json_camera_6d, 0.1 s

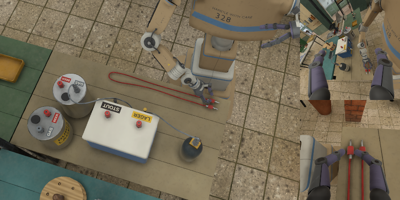R 339 -16 1779, 65 45 61, -29 89 -35, 22, tips 0 -21 145, 0 18 145. L 446 -251 1244, -91 14 39, 21 -65 73, 126, tips 0 75 146, 0 -74 147. Base. Camera 1703, 2 -35 -94
{"right": {"position": [0.339, -0.016, 1.779], "rotation": [0.703, -0.047, -0.710, -0.289, 0.893, -0.345], "gripper": 0.022, "thumb": [0.000, -0.021, 0.145], "index": [0.000, 0.018, 0.145]}, "left": {"position": [0.446, -0.251, 1.244], "rotation": [-0.361, -0.749, -0.556, 0.215, -0.647, 0.732], "gripper": 0.126, "thumb": [0.000, 0.075, 0.146], "index": [0.000, -0.074, 0.147]}, "base": [0.000, 0.000, 0.000]}

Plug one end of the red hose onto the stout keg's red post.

{"right": {"position": [0.351, -0.005, 1.799], "rotation": [0.703, -0.046, -0.709, -0.291, 0.892, -0.347], "gripper": 0.027, "thumb": [0.000, -0.023, 0.146], "index": [0.000, 0.023, 0.146]}, "left": {"position": [0.447, -0.251, 1.244], "rotation": [-0.362, -0.749, -0.556, 0.216, -0.647, 0.731], "gripper": 0.126, "thumb": [0.000, 0.075, 0.146], "index": [0.000, -0.074, 0.147]}, "base": [0.000, 0.000, 0.000]}
